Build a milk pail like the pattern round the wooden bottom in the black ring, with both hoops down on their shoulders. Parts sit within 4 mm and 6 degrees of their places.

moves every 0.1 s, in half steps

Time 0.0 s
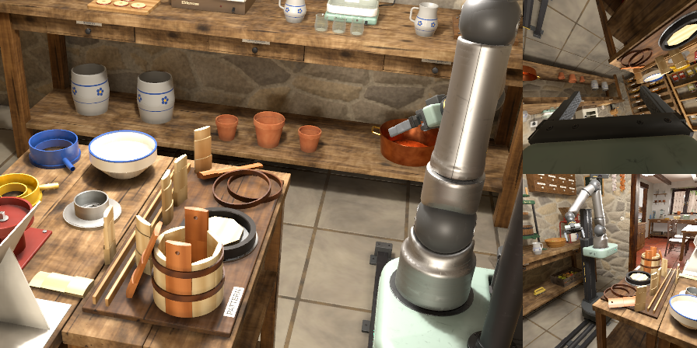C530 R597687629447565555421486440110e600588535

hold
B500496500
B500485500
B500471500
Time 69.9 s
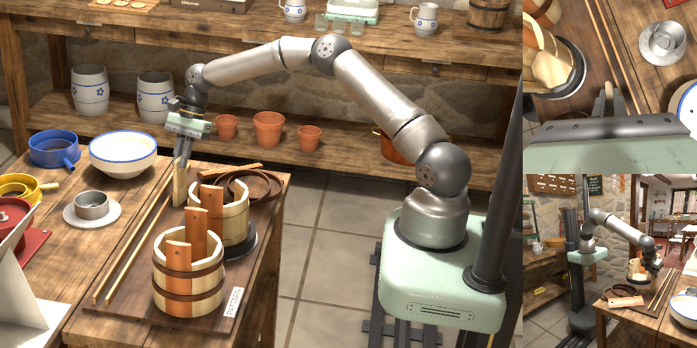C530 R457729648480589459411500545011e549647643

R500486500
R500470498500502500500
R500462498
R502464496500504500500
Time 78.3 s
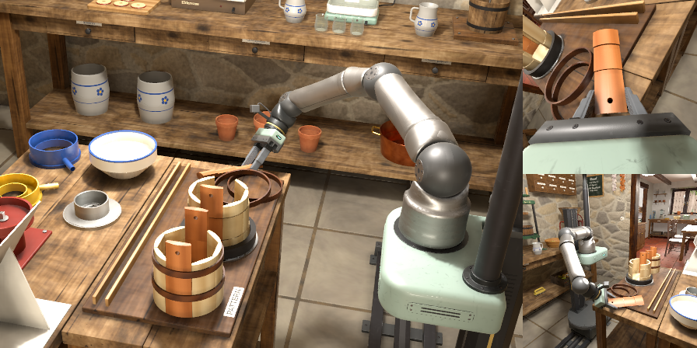C530 R502755693449565444459539583053e586673668

R500488500
R500474500500502500500
R500470498498504496500
R500476496495506491500
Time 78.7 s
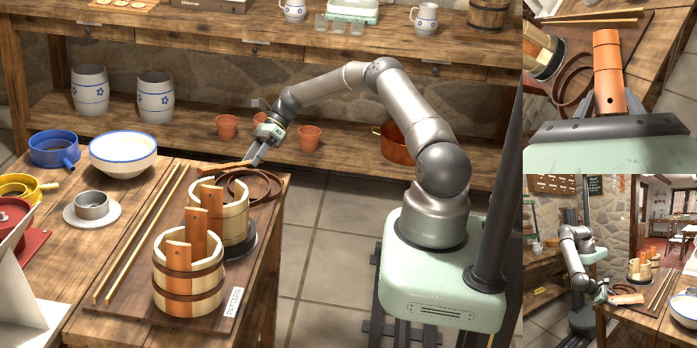C530 R502751693449566445462540583053e587669668

R497472490491512487500
R496466482490518481500
R494462475488522477500
R495462471486522475500
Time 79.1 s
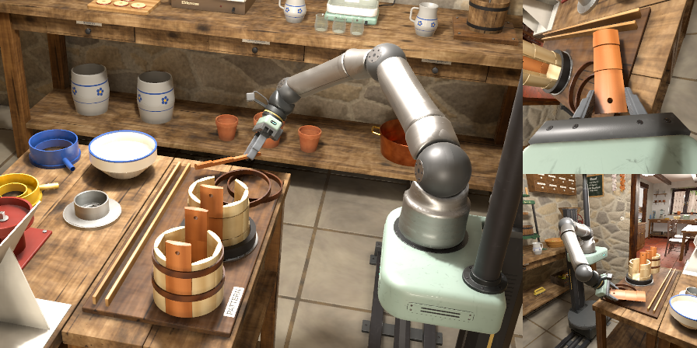C530 R501743688452569446482552584053e586659666

R495464469486522473500
R493464467486522473500
R493464465486522475500
R495466465486522475500
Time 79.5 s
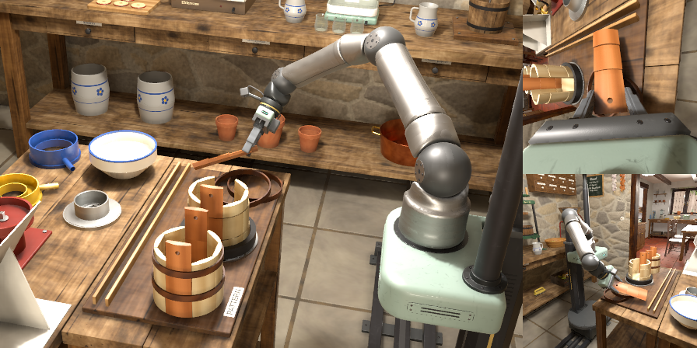C530 R499735681457573447508561579053e583647661

R493466463486522475500
R491468463486524473500
R491468463486524473500
R493470463486522475500
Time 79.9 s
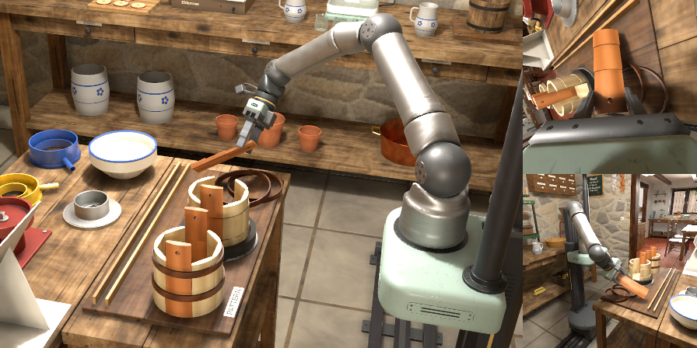C530 R498728672463576447535564568053e578637654

R493470461486522475500
R494470459486522475500
R492468459488522475500
R492470459488522473500
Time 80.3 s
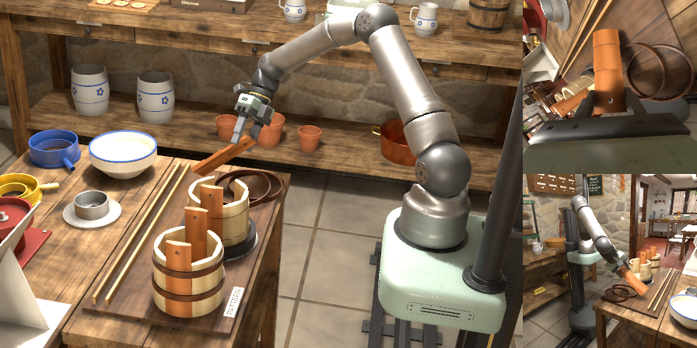C530 R496721663469578445559561554053e574629647

R492472459486522473500
R492472459486524475500
R492472459486524475500
R492474457486522475500
